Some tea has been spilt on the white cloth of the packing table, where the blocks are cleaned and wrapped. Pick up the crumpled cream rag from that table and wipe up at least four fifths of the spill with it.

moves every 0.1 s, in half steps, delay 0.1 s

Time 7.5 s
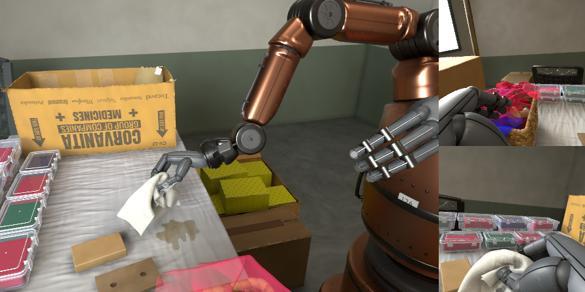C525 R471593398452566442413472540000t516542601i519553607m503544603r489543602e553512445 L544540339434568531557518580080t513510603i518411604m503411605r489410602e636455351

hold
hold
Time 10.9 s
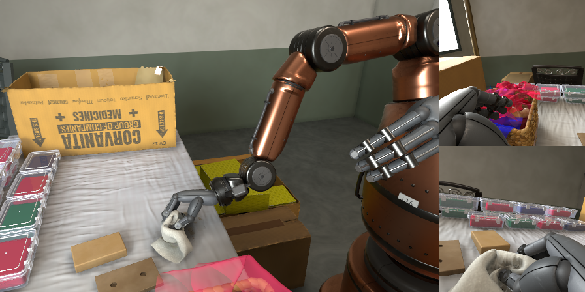C525 R479611386457567439410472533000t515542601i518553607m503544604r489543603e554529439 L545540339434568531557518580080t513510603i518411604m503411605r489410602e636455351

R561504510502496498500e503468495 Le500500500
R554504532502500498500
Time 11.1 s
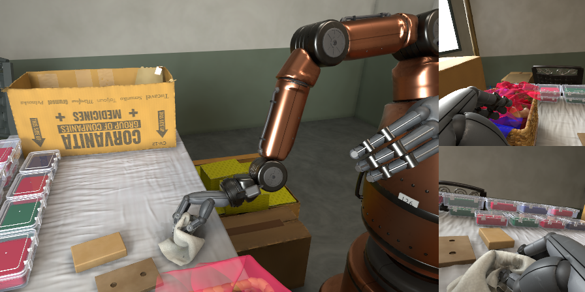C525 R485611385458567439409472531000t515542601i518553607m503544604r489543603e555526438 L545540339434568531557519580080t513510603i518411604m503411605r489410602e636455351

R533504549502504498500
R510504561502508498500
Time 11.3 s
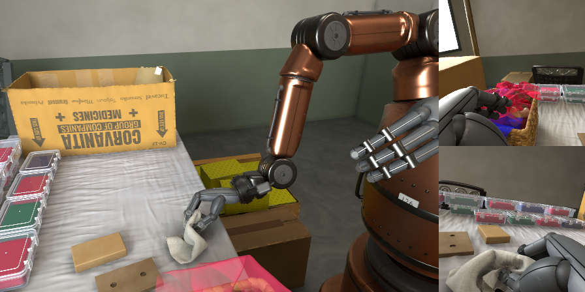C525 R490611389458568439409472531000t515542601i518553607m503544604r489542603e555522438 L545540339434568531557518580080t513510603i518411604m503411605r489410602e636455351

R484504560500510498500
R464504551500512498500
